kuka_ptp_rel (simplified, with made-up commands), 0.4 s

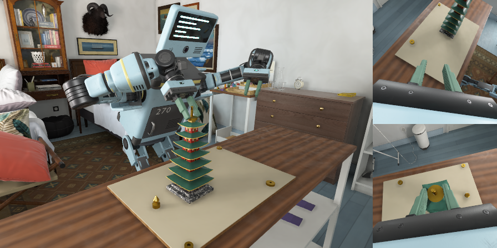R joints 131 57 -76 114 -110 86 55, 579 -277 288, 67 0 -75, 1 -100 1, 35. L joints 144 49 -91 103 -60 62 -15, 533 122 314, 23 -63 -74, -94 -35 0, 37. Torso joints 363. Base. Camera 1113 -774 477, -72 64 -29, 66 75 2

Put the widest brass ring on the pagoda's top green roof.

R: PTP_REL {A1 -0.01, A2 -0.02, A3 -0.01, A4 -0.05, A5 0.01, A6 -0.02, A7 -0.03}
R: GRIP(47.5)
